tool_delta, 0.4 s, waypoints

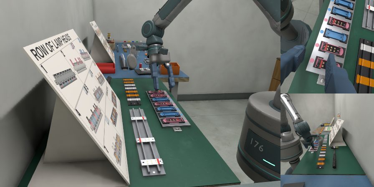R 81 275 807, 10 87 -49, -99 2 -16, 49. Base. Camera 310, 1 35 94, 100 -2 0

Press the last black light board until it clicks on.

R493500514500500500500 B500500500
